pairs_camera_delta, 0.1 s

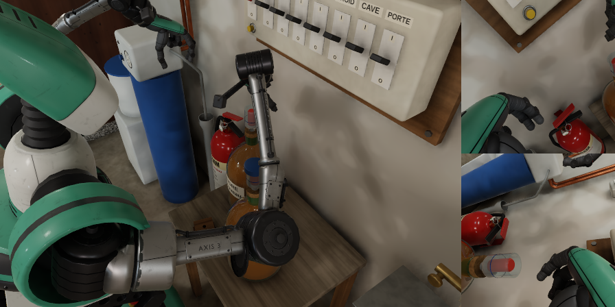R 90 -139 890, 51 46 73, -43 -60 67, 39, tips 15 9 124, 15 84 125, 6 43 74, -10 41 64, -22 40 58. L -150 -260 964, 4 74 67, -84 39 -37, 60, tips 15 -9 124, 24 -84 125, 6 -85 125, -10 -40 66, -21 -39 59. Base. Camera 935, -5 -74 -67

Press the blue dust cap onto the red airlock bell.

R: position x=+37 y=+43 z=-4 rotation rx=-2.5 ry=-5.8 rz=+0.0 grip=+1 thumb thumb_x=+0 thumb_y=+0 thumb_z=+0 index index_x=+0 index_y=+0 index_z=+0 middle middle_x=+0 middle_y=+0 middle_z=+0 ring ring_x=+0 ring_y=+0 ring_z=+1 little little_x=+0 little_y=+0 little_z=+1 | L: position x=+0 y=+0 z=+0 rotation rx=+0.0 ry=+0.0 rz=+0.0 grip=+1 thumb thumb_x=+0 thumb_y=+0 thumb_z=+0 index index_x=+0 index_y=+1 index_z=+0 middle middle_x=+0 middle_y=+0 middle_z=+0 ring ring_x=+0 ring_y=+0 ring_z=+0 little little_x=+1 little_y=+0 little_z=+0 | base forward=+0 left=+0 turn_left=+0.0
